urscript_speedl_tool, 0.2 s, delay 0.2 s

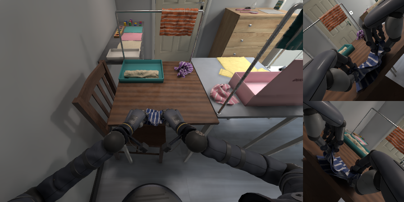R 62 517 334, -21 87 45, -37 -50 79, 0, tips 16 42 123, 22 56 126, 5 58 125, -12 52 121, -27 54 109. L -36 514 332, 21 86 46, -36 50 -78, 0, tips 20 -52 119, 23 -62 127, 5 -51 121, -12 -53 121, -28 -55 109. Base. Head -4 48. Camera 1346, 0 74 67, 100 0 0

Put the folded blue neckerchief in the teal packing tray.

speedl(in_tool([0.002, -0.015, 0.017, 0.00, 0.00, 0.00]), a=5) # right
rq_move(255) # right
set_thumb([0.000, 0.000, 0.000]) # right
set_index([0.000, 0.000, 0.000]) # right
set_middle([0.001, -0.006, -0.001]) # right
set_ring([0.000, 0.000, 0.000]) # right
set_little([0.000, 0.000, 0.000]) # right
speedl(in_tool([-0.007, -0.003, 0.022, -0.19, -0.01, 0.00]), a=5) # left
rq_move(255) # left
set_thumb([0.000, 0.000, 0.000]) # left
set_index([0.000, 0.000, 0.000]) # left
set_middle([0.000, 0.000, 0.000]) # left
set_ring([0.000, 0.000, 0.000]) # left
set_little([0.000, 0.000, 0.000]) # left
set_base([0.000, 0.000, 0.00])
set_head([0.00, 0.00])
